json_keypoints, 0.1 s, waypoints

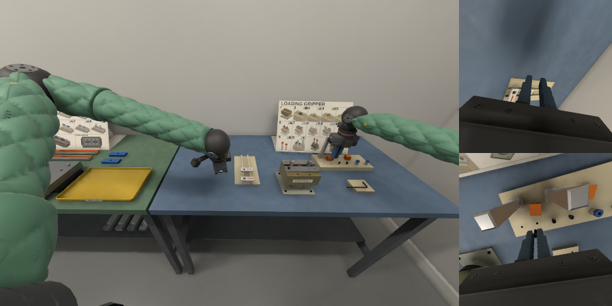R 873 -356 80, 0 0 -100, 20 -98 0, 8. L 628 173 114, 49 11 -87, 79 38 49, 15. Base. Camera 150 19 543, 79 19 -58, 23 -97 0
{"right": {"points": [872.6, -356.1, 200.1, 870.3, -342.4, 80.0, 875.9, -370.2, 80.1]}, "left": {"points": [569.1, 159.3, 218.1, 641.5, 179.5, 122.9, 613.6, 166.2, 105.5]}, "base": [0.0, 0.0, 0.000]}

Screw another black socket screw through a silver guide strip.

{"right": {"points": [826.9, -301.8, 251.7, 825.5, -292.2, 131.7, 826.6, -312.5, 131.8]}, "left": {"points": [568.8, 159.4, 218.2, 641.3, 179.6, 123.1, 613.4, 166.3, 105.6]}, "base": [-0.1, 0.5, 0.000]}
